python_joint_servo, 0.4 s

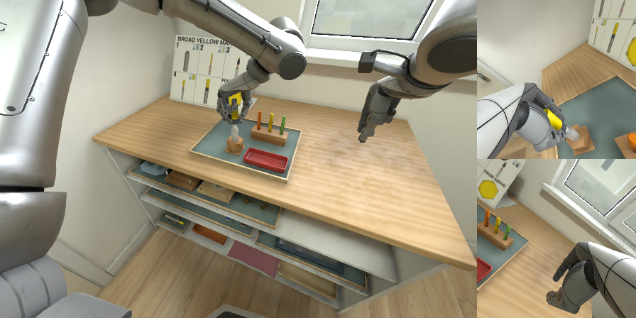R joints 95 68 -60 116 -102 95 -104, 541 -171 182, 0 0 -100, 99 -16 0, 10, tips 15 31 134, 17 69 135, 7 47 80, -11 43 71. L joints 125 41 -112 102 114 -98 160, 613 148 131, 0 0 -100, 2 -100 0, 12, tips 16 -36 134, 26 -64 136, 6 -64 135, -11 -47 60. Torso joints 471. Base. Camera 136 19 415, 72 18 -68, 24 -97 0
right.servo_j([1.663, 1.195, -1.048, 2.019, -1.772, 1.650, -1.815])
right.gripper.move(0.010)
right.move_thumb(0.015, 0.031, 0.134)
right.move_index(0.017, 0.069, 0.135)
right.move_middle(0.007, 0.047, 0.080)
right.move_ring(-0.011, 0.043, 0.071)
left.servo_j([2.181, 0.710, -1.946, 1.775, 1.990, -1.702, 2.800])
left.gripper.move(0.012)
left.move_thumb(0.016, -0.036, 0.134)
left.move_index(0.026, -0.064, 0.136)
left.move_middle(0.006, -0.064, 0.135)
left.move_ring(-0.011, -0.047, 0.060)
torso.move(0.471)
base.move(0.000, 0.000, 0.000)

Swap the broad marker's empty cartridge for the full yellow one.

right.servo_j([1.662, 1.195, -1.049, 2.019, -1.773, 1.650, -1.815])
right.move_index(0.016, 0.069, 0.135)
right.move_middle(0.006, 0.047, 0.080)
right.move_ring(-0.011, 0.043, 0.072)
left.servo_j([2.239, 0.692, -2.004, 1.758, 2.033, -1.672, 2.759])
left.gripper.move(0.000)
left.move_thumb(0.015, -0.052, 0.128)
left.move_index(0.024, -0.054, 0.133)
left.move_middle(0.007, -0.057, 0.132)
